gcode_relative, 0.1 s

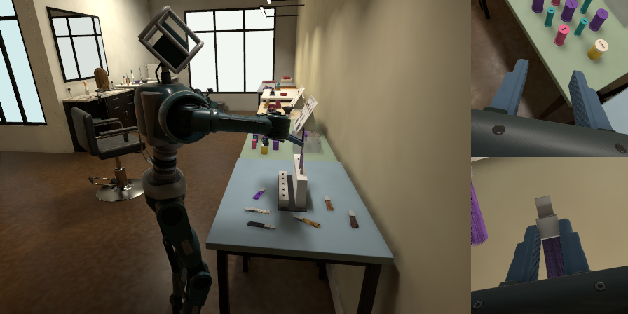R 576 -153 231, 77 -46 -45, 51 86 -1, 21. L 413 462 268, 74 27 -62, 34 -94 0, 44. Base. Camera -149 -1133 619, 36 86 -36, 92 -39 -2

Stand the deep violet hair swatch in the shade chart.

T1 G91 G1 X1.5 Y10.5 Z-10.2 A0.0 B0.0 C0.0 S9.9
